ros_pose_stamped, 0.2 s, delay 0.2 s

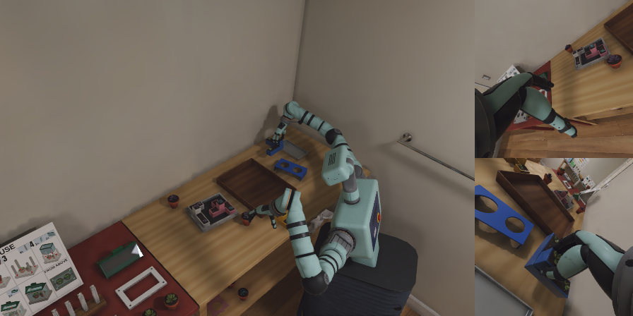R 591 -462 112, 0 0 -100, 39 92 0, 26, tips 13 18 104, 18 57 105, 3 58 106. L 412 339 315, 0 0 -100, -100 0 0, 81, tips 13 10 103, 18 -89 104, 3 -90 105. Base. Camera 118 1362 1500, 29 -72 -63, -92 -39 3
right_pose: {position: {x: 0.5915, y: -0.4616, z: 0.1117}, orientation: {x: -0.199, y: -0.980, z: 0.000, w: 0.001}}
right_gripper: {position: 0.0265}
right_thumb: {thumb_x: 0.0130, thumb_y: 0.0184, thumb_z: 0.1043}
right_index: {index_x: 0.0178, index_y: 0.0571, index_z: 0.1054}
right_middle: {middle_x: 0.0030, middle_y: 0.0578, middle_z: 0.1056}
left_pose: {position: {x: 0.4120, y: 0.3387, z: 0.3151}, orientation: {x: -0.707, y: 0.707, z: 0.000, w: 0.001}}
left_gripper: {position: 0.0806}
left_thumb: {thumb_x: 0.0127, thumb_y: 0.0103, thumb_z: 0.1033}
left_index: {index_x: 0.0178, index_y: -0.0891, index_z: 0.1043}
left_middle: {middle_x: 0.0035, middle_y: -0.0895, middle_z: 0.1052}
base: {forward: 0.0000, left: 0.0000, turn_left: 0.000}

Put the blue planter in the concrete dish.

right_pose: {position: {x: 0.5918, y: -0.4613, z: 0.1596}, orientation: {x: -0.198, y: -0.980, z: 0.000, w: 0.001}}
right_gripper: {position: 0.0116}
right_thumb: {thumb_x: 0.0154, thumb_y: 0.0415, thumb_z: 0.0972}
right_index: {index_x: 0.0171, index_y: 0.0424, index_z: 0.1007}
right_middle: {middle_x: 0.0037, middle_y: 0.0500, middle_z: 0.1025}
left_pose: {position: {x: 0.4120, y: 0.3389, z: 0.3148}, orientation: {x: -0.707, y: 0.707, z: 0.000, w: 0.000}}
base: {forward: 0.0000, left: -0.0001, turn_left: 0.000}
